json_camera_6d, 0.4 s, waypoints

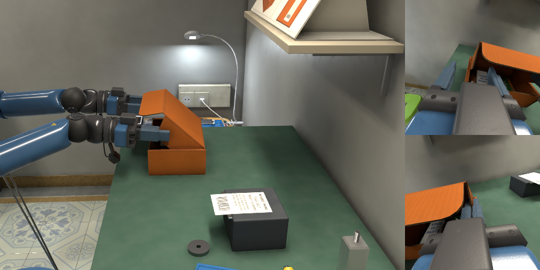R -96 -1 1084, 100 8 6, 3 40 -92, 6. L -160 -89 1274, 99 6 12, 9 35 -93, 74. Base. Camera 542, 1 -92 -40
{"right": {"position": [-0.096, -0.001, 1.084], "rotation": [0.096, -0.913, -0.397, 0.026, 0.401, -0.916], "gripper": 0.006}, "left": {"position": [-0.160, -0.089, 1.274], "rotation": [0.098, -0.934, -0.344, 0.088, 0.352, -0.932], "gripper": 0.074}, "base": [0.000, 0.000, 0.000]}

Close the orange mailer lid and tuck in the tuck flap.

{"right": {"position": [-0.096, -0.001, 1.084], "rotation": [0.099, -0.911, -0.401, 0.025, 0.405, -0.914], "gripper": 0.000}, "left": {"position": [-0.174, -0.116, 1.308], "rotation": [0.110, -0.924, -0.365, 0.094, 0.376, -0.922], "gripper": 0.074}, "base": [0.000, 0.000, 0.000]}
